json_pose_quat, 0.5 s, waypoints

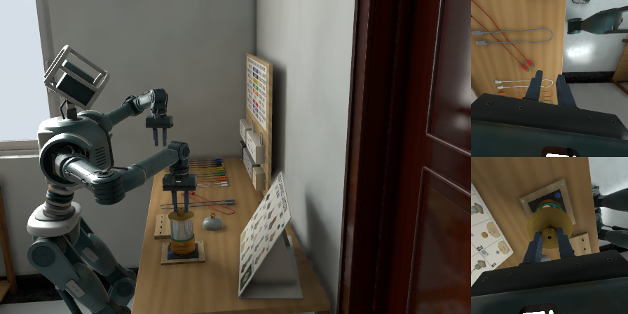R 422 -269 174, 0 0 -100, -99 15 0, 27. L 340 231 281, 0 0 -100, -97 26 0, 27. Base. Camera 440 -1783 805, 11 95 -29, 99 -12 -1
{"right": {"position": [0.422, -0.269, 0.174], "rotation": [0.001, 0.652, -0.759, 0.001], "gripper": 0.027}, "left": {"position": [0.340, 0.231, 0.281], "rotation": [0.000, -0.609, 0.793, 0.002], "gripper": 0.027}, "base": [0.000, 0.000, 0.000]}

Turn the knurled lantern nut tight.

{"right": {"position": [0.422, -0.269, 0.173], "rotation": [0.001, 0.648, -0.762, 0.001], "gripper": 0.037}}
